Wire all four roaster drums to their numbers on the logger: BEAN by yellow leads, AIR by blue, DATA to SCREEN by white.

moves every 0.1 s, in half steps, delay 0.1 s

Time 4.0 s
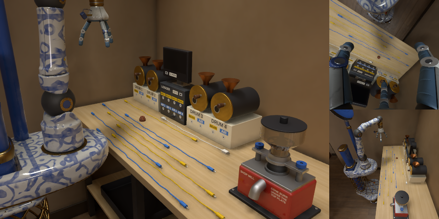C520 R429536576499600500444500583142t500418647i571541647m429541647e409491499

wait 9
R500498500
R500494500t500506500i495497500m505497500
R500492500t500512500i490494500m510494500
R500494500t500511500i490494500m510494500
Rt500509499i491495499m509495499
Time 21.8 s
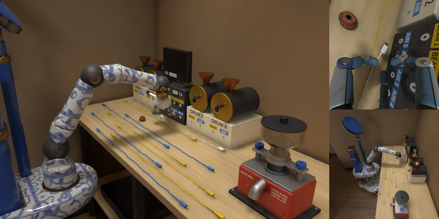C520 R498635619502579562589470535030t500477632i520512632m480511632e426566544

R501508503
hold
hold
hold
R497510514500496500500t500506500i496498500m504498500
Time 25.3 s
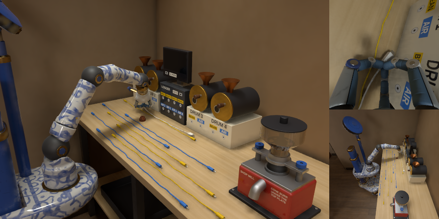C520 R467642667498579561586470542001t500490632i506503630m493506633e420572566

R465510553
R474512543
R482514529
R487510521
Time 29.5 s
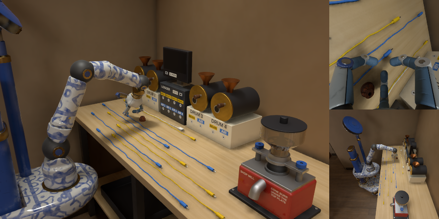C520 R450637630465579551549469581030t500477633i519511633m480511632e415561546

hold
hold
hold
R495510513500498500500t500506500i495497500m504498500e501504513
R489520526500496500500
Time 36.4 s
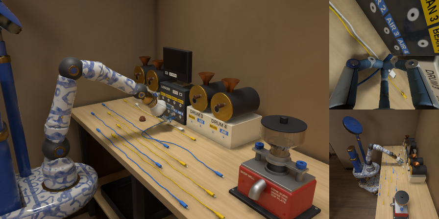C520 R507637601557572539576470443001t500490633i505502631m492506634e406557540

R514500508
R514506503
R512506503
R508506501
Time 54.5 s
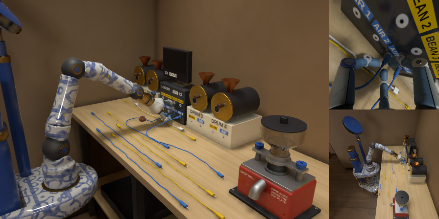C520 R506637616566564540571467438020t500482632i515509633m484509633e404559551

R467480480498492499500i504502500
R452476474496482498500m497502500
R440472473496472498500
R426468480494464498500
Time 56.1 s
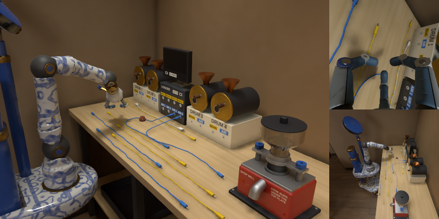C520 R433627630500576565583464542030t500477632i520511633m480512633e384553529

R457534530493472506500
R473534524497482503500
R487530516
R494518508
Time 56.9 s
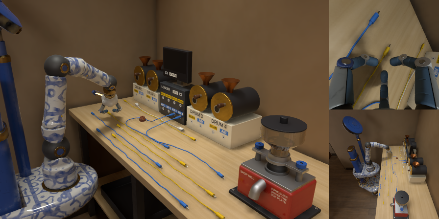C520 R422637638485579560574469560030t500477632i520511633m480512633e393554537

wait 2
R499506508500488500500t500503500i498499500m501499500
R497514518500474500500t500506500i495498500m504497500
R496518524500466500500
R496520524500464500500t500504500i495497500m504498500
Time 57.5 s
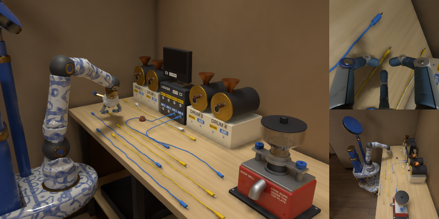C520 R421639641477579557566469569024t500481632i517510633m482510633e397555540

R497520523500466500500t500499500i499499499m501499499
R498520521500472500500t500502498i496497497m504498497
R498520516500484500500t500499500i499499500m501500500
R498520510500494500500t500502499i496498498m504498498
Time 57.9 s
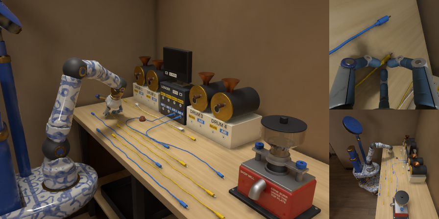C520 R420644645465579550548469582016t500483631i513508631m486508631e407559548

R498512504t500500501i500500501m500500501
R499506502t500504501i497498501m503498501
R499506502
R499508502t500504501i496498501m503498501
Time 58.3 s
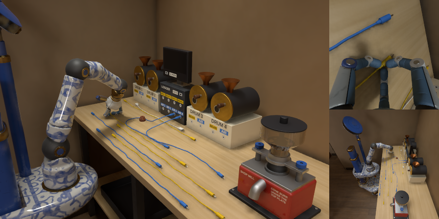C520 R420646646464579549547470583012t500485632i511506632m488507632e409560550

Rt500504501i496498500m504498501
Rt500504501i499500500m504497500
Rt500499500i500499500m502498500
R499508502t500502498i496496497m504497497
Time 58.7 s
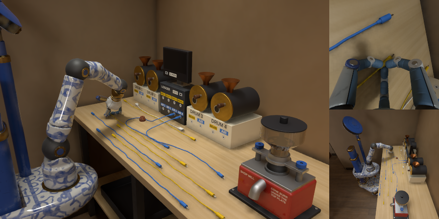C520 R420646646464579550547469583007t500489633i510506633m490506634e409560550

Rt500503497i494496496m504497495
Rm504497496
Ri496499499
R499504502m505496496
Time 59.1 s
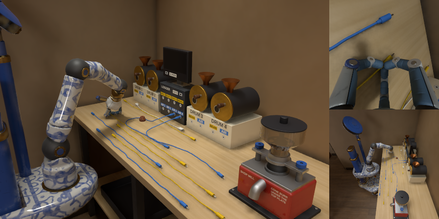C520 R420646646464579550547469583004t500489632i507504630m491506633e409560550

R499490502t500504497m506495495
R502472501502502501500
R504452495502510501500t500506496i497499499m507494493
R508440490503518499500t500505497i496497498m506496495
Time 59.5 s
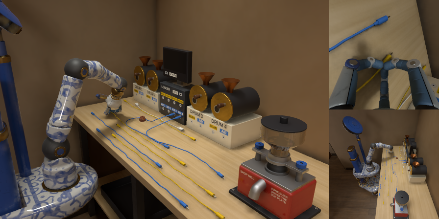C520 R420643646464579550547469583002t500489632i506504630m492506632e408560549

R518430483503528499500
R532424474503536499500
R552426458503544499500m507495495
R568434444503548499500
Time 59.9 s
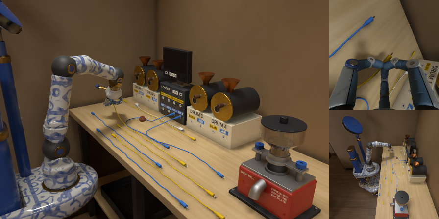C520 R425629643475578557563468571002t500489632i505503630m492506632e399555540

R583452435504550500500t500506497i496498498
R593470430504554500500t500506496i495497496m508494493
R598482425504554500500t500507496i494497496m509494493
R598490425503554497500t500508495i493496495m510493492
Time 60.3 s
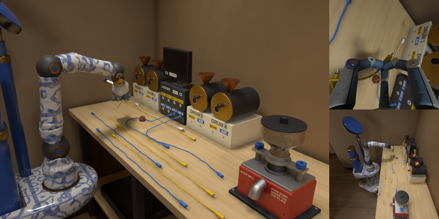C520 R446617627503576565587466537001t500490632i505503630m492506633e388553531

R599494426504554500500
R600494424504554500500
R600494424504554500500
R599496428504554500500
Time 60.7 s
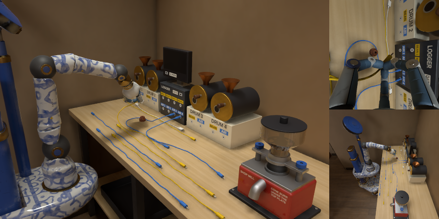C520 R465616612525574563594465503001t500490633i505503630m492506633e383553527

R596498435504550500500
R592500445506546500500
R587508467506542502500
R581516488504538502500
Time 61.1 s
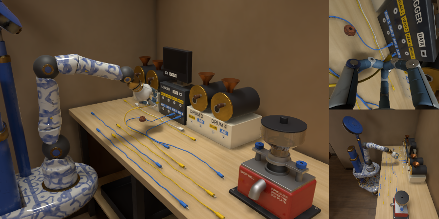C520 R489615596548571551587467463001t500490633i505503630m492506633e386553528

R569522506503534499500
R555524518503528499500
R541520521503516499500
R527516518
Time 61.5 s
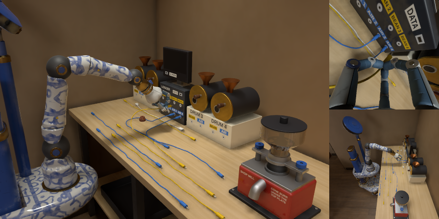C520 R503620598558571540577469444001t500490633i505503630m492506633e397554532

R515510511t500507496i494497497m509494493
R508504506t500506496i496498498m508494494
hold
hold
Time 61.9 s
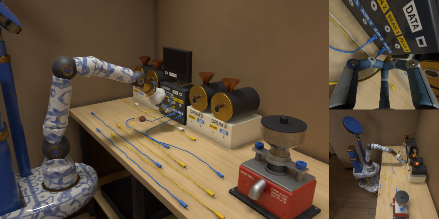C520 R506621599558571540576469443001t500490633i505503630m492506633e402555534

R499500502
hold
hold
hold
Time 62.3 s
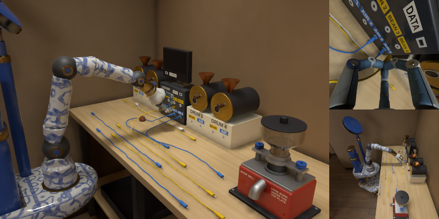C520 R506621600559570540576469443001t500490633i505503630m492506633e402555534

hold
hold
hold
hold
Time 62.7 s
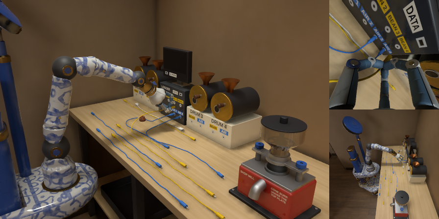C520 R506621600559570540576469443001t500490633i505503630m492506633e402555534

hold
hold
R507496505500498500500
R511494511500494500500
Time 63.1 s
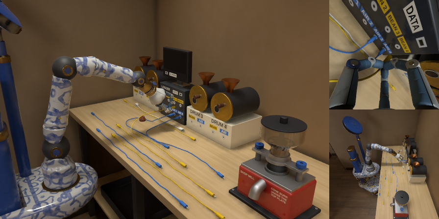C520 R506621600559570540576469443001t500490633i505503630m492506633e402555534

R514494514500494500500
R514494512500494500500
R513498510
R511504505
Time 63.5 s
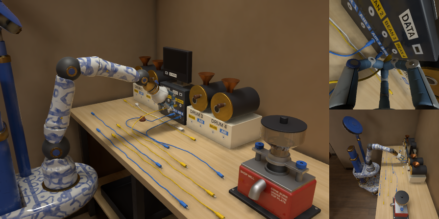C520 R509620602557571542579469446001t500490633i505503630m492506633e405556535

R509506504
R510506502501500498500
R508504501
R506504500
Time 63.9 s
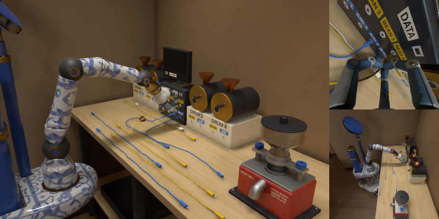C520 R511621603557570543579469447001t500490633i505503630m492506633e408557536

R506500502
R505498504
Ri495497497
R503498503t500507495i494497496m510493492
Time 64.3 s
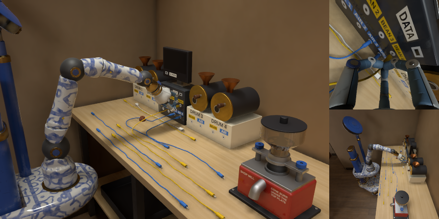C520 R513622604557570543579469447001t500490633i505503630m492506633e409557536

Rt500508495i493496496
Rt500508494i493496495m511493491
hold
hold
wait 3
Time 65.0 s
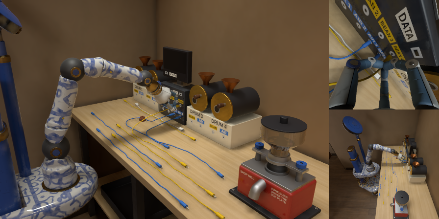C520 R513621604557570543579469447001t500490633i504503630m491506633e409557536

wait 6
R503502503t500510493i491495493m513492489
R507502505t500513490i487492489m517489484
R508500507t500514489i486492488m518489483
R510498508
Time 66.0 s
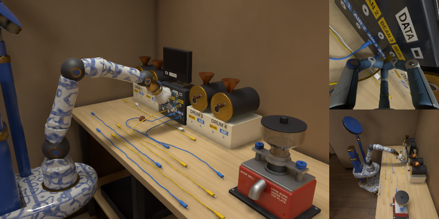C520 R513622604557570543579469447001t500490633i504502630m491506633e409557537

R510500506
R512502507
R513500510
R515498511
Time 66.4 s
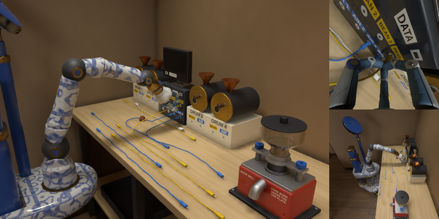C520 R514622605557570543579469447001t500490633i504502630m491505633e410558537

R516500509
hold
hold
hold
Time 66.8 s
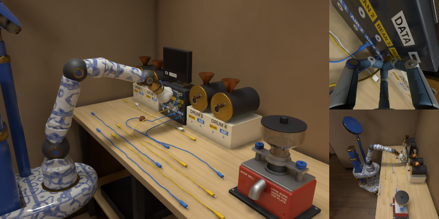C520 R515621605557570543579469447001t500489633i503502629m491505633e411558538

hold
R502504501
R497502497500500500500i488493489
R495502496t500510492i493496493m513492488
R497502497t500500497i503502500m502498496
Rt500493499i510506502m494503499
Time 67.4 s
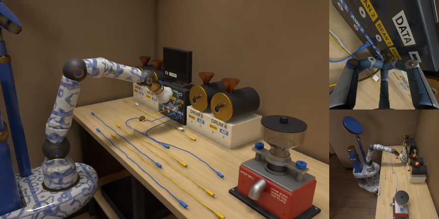C520 R514621605557570543579469447001t500490633i504502630m491506633e411558537

Rt500492500i511506503m493503500
Rt500493501m493504501
Rt500497501m497502501
hold
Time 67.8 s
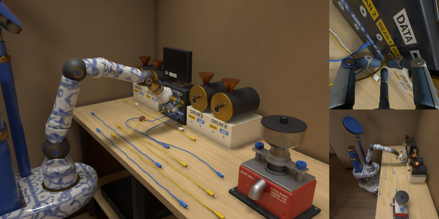C520 R514622605557570543579469447017t500483632i514508632m486508632e410558537

Rt500501500
Rt500501500
R500498500
R499496497
R493494495t500497500i502501500m498501500
R481488488500496500500t500494500i505503500m495502500
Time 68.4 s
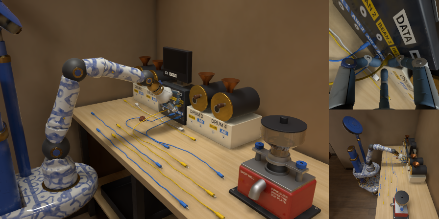C520 R514621605557570543579469447019t500483633i515509632m485509633e410558537

R466480482500492500500t500495500
R451474478498480499500i503502500
R437472479496468498500
R420474489496456498500
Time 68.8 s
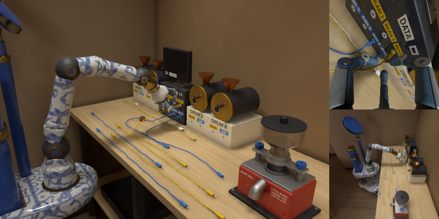C520 R507617601554570547582468453029t500477633i520511632m480511633e403556533

R405480504496450498500
R400492524496446498500
R401502542496442498500
R410510561494442500500
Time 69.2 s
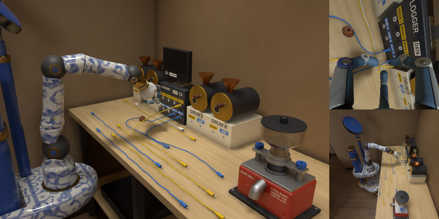C520 R490613601540571559592465480030t500477633i520511633m480511633e392553530

R421514576494442500500
R431514589494442500500
R442514595493442501500
R450514601493444501500
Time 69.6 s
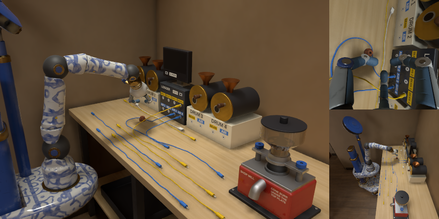C520 R471616616514573567591464521030t500477633i520512633m480511633e396554532

R458514604493444501500
R464512598494448500500
R471510592496454500500
R473510588496464500500
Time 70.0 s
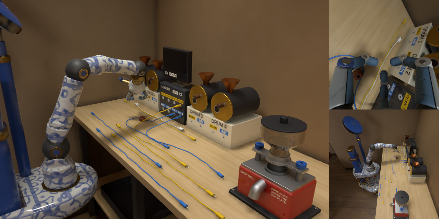C520 R459619640483577561571467562030t500477633i520512633m480511633e414560542

R476512585497474501500
R471514596500486500500
R468518610
R466520609
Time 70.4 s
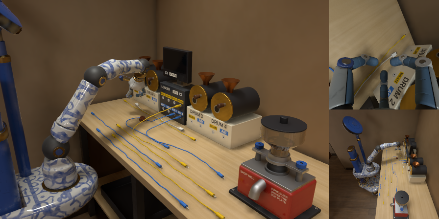C520 R453621657470579554557470576030t500477633i520512633m480511633e426571558

R469524602
R472528590
R477532577
R481532562
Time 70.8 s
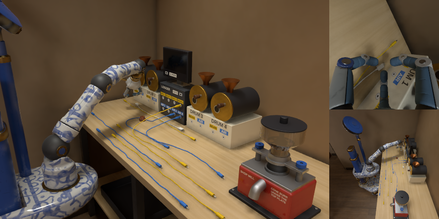C520 R445628682470579553556470577030t500477633i520512633m480511633e427584576

R484532550502502501500
R488530534
R494528521
R498516510
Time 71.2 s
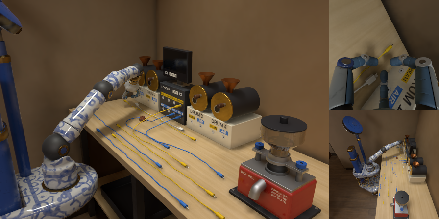C520 R442635693470579553557470577030t500477633i520512633m480511633e426594586

R498506504
hold
hold
hold
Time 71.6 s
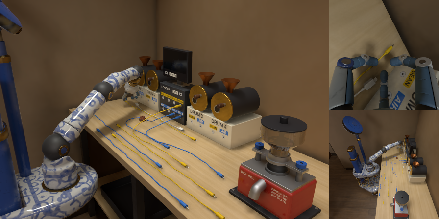C520 R441637694470579554557469576030t500477633i520512633m480511633e425595587

hold
R494510515500504500500t500504500i498499500m503499500
R485520531500508500500t500506500i496498500m505498500
R480528539500510500500t500506500
R481528536500510500500i496497500m504497500
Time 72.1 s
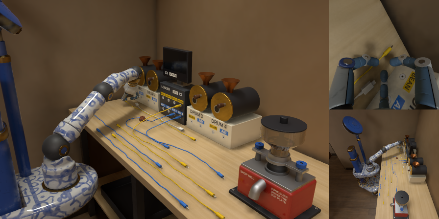C520 R440640698472579555559470575025t500480633i518511633m482510633e424597589

R487526527500508500500t500500499i498499499m502499499
R491524516t500502498i496497497m505497497
R497516507t500504500i496498500m504498500
R499508502
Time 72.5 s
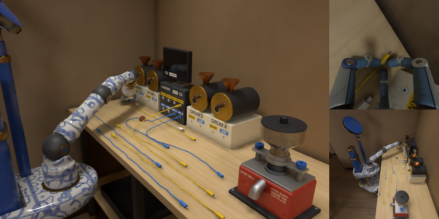C520 R437645703475579556563470571017t500483632i515508632m486508632e422601593

R500504500t500503501i497499502m503498501
R500504500t500504500i496498500m504497500
R500506500t500504500i496497500m504497500
Rt500499500i496497500m500499500
